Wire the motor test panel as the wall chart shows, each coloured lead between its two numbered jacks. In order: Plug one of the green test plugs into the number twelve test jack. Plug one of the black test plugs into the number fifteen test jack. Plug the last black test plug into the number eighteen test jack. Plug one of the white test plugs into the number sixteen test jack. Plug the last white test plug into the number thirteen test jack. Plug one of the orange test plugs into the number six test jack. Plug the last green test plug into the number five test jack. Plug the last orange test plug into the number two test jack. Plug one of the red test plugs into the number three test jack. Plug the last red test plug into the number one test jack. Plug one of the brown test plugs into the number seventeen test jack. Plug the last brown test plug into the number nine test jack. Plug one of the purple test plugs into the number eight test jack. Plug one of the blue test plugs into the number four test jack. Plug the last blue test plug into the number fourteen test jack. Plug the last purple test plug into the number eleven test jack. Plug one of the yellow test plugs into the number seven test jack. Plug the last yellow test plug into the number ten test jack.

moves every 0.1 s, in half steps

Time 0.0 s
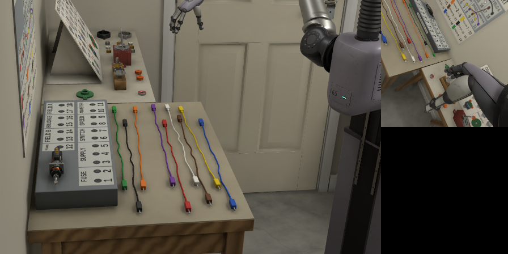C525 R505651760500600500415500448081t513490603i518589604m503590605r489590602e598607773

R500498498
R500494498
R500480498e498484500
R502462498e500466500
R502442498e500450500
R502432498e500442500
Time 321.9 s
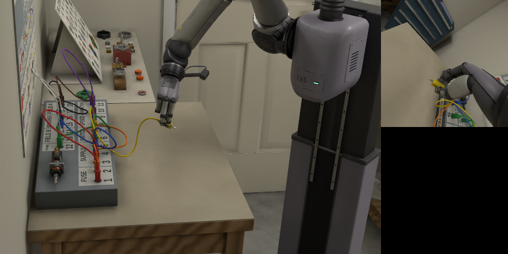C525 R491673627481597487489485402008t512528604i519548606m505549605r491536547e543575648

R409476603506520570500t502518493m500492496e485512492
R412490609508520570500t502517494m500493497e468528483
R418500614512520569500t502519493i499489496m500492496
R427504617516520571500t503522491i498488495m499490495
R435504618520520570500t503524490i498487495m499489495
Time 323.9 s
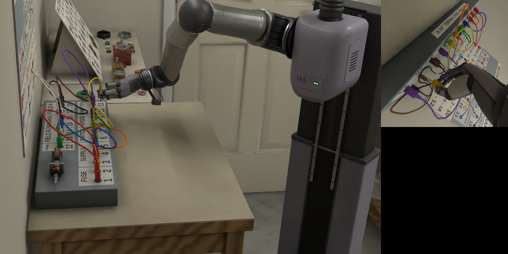C525 R444679682407524527471495404008t512528604i520547606m505549605r491536547e509610651

hold
hold
R498504498498492500500
R494510499498486500500
R488516499498478500500
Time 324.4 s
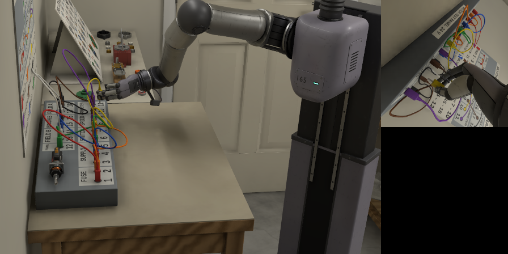C525 R443680681406524523475494403008t512528604i520547606m505549605r491536547e508611651

R484520500498474500500
R482520498498476500500
R482518498
R483512496
R490508497500496500500t502518494m500492496
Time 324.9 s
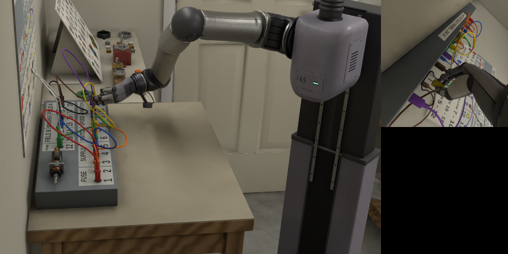C525 R439684681404524511487493401008t512528604i520547606m505549605r491536547e505617655

R494506497
R498508498
R500510500
R502510500
hold
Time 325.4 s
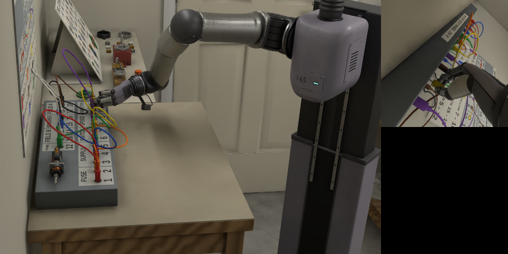C525 R439686680403524511487493401008t512527605i520547606m506549605r491536547e504619656

hold
hold
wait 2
R502504500492500499500t504526489i497486494m499488494
R500510502483500496500t505531485i497483493m499485493
R500516504483500494500t505532484i497483492m498485492
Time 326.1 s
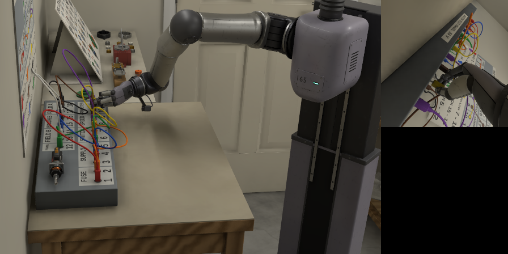C525 R439686680404525510487490401007t511528604i517547605m507548605r491536547e503619656

R500522504485500494500t507535481i498481491m497483491
R500526504487500493500t509539476i499480489m496482489
R501528506489500493500t510542473i496478488m495480488
R501528506491500493500m497479487
R501526508
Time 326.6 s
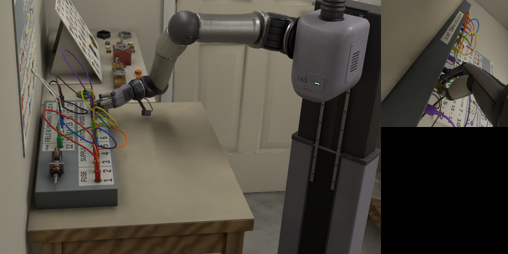C525 R439689680404528507488481403005t507529603i520546605m506549605r491536547e502621660

R499516506502502496500t512540474m498479487
R498506504506502497500
hold
R500498502506502499500
R500500504
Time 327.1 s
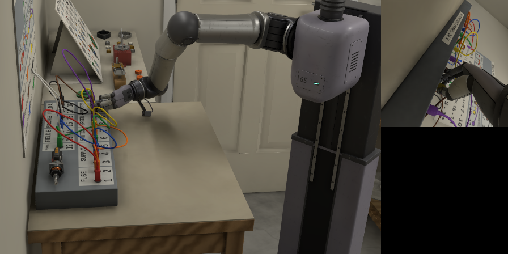C525 R439690680404529507487482402006t507529603i520546605m505549605r491536547e502621660

hold
hold
R502498500500500500500
hold
hold
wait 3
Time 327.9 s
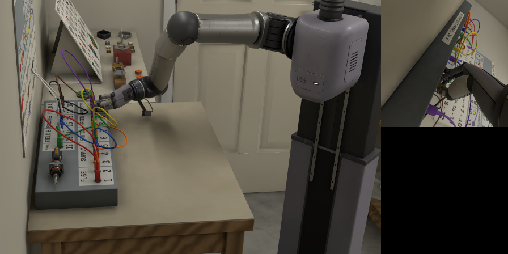C525 R439690680404529507487483402006t507529604i521546605m505549605r491536547e502621659

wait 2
Rt507531485i496485493m499485492
R502500502t502510497i499495498m500495498
R500500504t500499500i500501500m500501500
Rt500498500i500502500m500502500
Rt500497500i500503500m499503500
Rt501496500i500505500m500504500
Rt503489500i500514499m500513499r500499504
